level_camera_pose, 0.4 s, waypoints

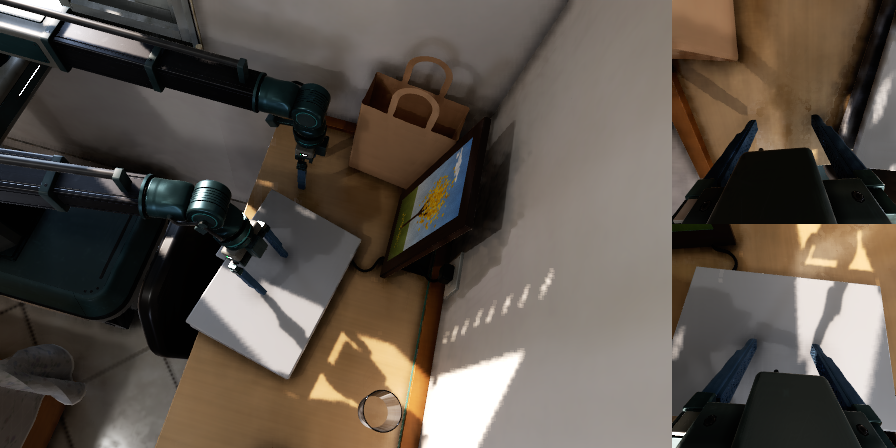R -54 933 285, 41 89 -20, -45 0 -89, 80. L 15 960 548, 0 100 0, -25 0 -97, 80. Camera 993, 8 92 39, 100 -9 0
R487733321541589480455500411080 L504740387500600500475500403080

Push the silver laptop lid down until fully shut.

R484735322535592483455500411080
